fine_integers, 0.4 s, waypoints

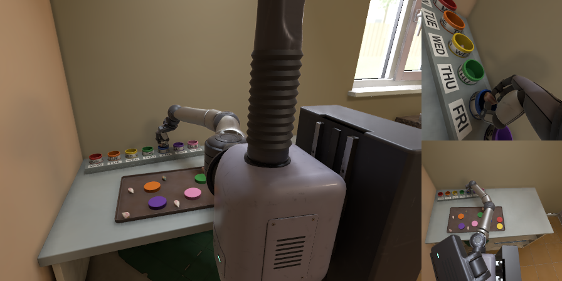R 229 -751 51, 0 0 -100, 60 -80 0, 7, tips 15 25 90, 15 52 91, 5 37 56, -8 35 50. Base. Camera 193 301 461, -17 -92 -35, -98 18 0
22850,-75123,5056,-29785,-9964,37,658,1472,2507,9006,1491,5192,9108,523,3658,5567,-800,3495,5007,0,0,0

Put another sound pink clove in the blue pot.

22849,-75118,6518,-29785,-9967,35,1420,1370,1890,9016,1382,5714,9124,521,3659,5557,-800,3503,5009,-6,-20,0
